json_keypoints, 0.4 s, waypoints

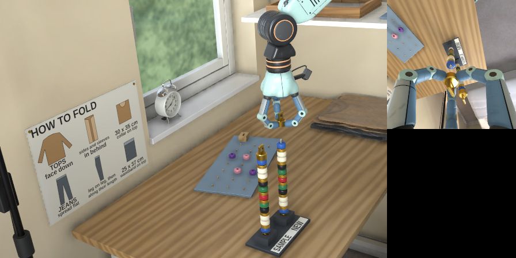R 293 330 294, 0 -1 -100, -61 79 0, 20, tips 0 -19 131, 15 9 131, -15 9 131. Base. Camera -259 1373 817, 57 -72 -40, -80 -59 -10
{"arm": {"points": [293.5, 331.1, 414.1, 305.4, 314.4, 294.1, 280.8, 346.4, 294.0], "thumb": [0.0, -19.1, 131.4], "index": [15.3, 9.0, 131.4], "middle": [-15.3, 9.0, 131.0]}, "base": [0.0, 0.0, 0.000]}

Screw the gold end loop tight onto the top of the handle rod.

{"arm": {"points": [293.5, 330.7, 393.6, 301.6, 319.9, 273.6, 285.9, 340.4, 273.5], "thumb": [0.0, -15.6, 129.4], "index": [9.5, 5.7, 127.8], "middle": [-10.3, 5.0, 129.0]}, "base": [-0.2, 0.4, 0.000]}
